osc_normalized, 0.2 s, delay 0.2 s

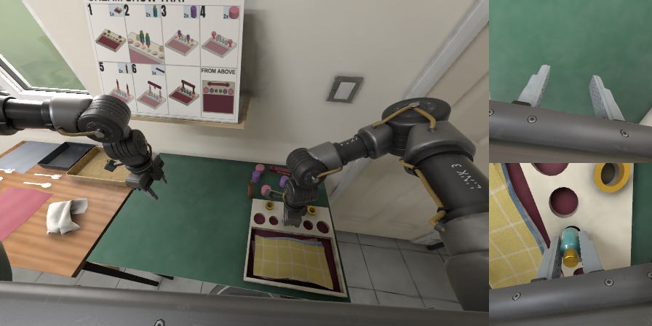R 383 -142 840, 0 0 -100, 99 -10 0, 24. L 425 322 952, 0 0 -100, 99 -10 0, 55. Base. Head 3 49. Camera 128 4 1443, 66 3 -75, 5 -100 0

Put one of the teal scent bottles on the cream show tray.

[-0.002, 0.000, -0.033, 0.000, 0.000, 0.000, 1.00, 0.000, 0.000, 0.000, 0.000, 0.000, 0.000, 0.00, 0.000, 0.000, 0.000, 0.000, 0.000]
